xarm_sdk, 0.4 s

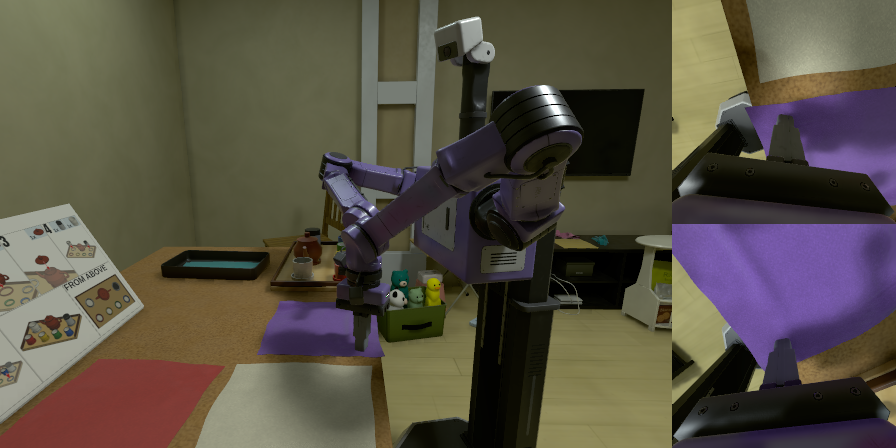R 351 58 14, 4 4 -100, 84 -54 1, 0. L 386 238 14, 3 4 -100, 84 -54 1, 0. Base. Camera 547 900 410, -16 -96 -22, -99 17 -1
right.set_servo_cartesian([351.4, 58.5, 13.8, 179.2, -3.1, 57.0])
right.set_gripper_position(0)
left.set_servo_cartesian([386.5, 238.1, 13.6, 179.6, -2.7, 57.5])
left.set_gripper_position(0)
base.move(0.0, 0.0, 0.0)

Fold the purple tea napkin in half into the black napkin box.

right.set_servo_cartesian([351.1, 58.7, 18.7, 179.6, -2.7, 57.0])
right.set_gripper_position(136)
left.set_servo_cartesian([384.7, 238.9, 20.5, 180.1, -3.0, 57.4])
left.set_gripper_position(136)
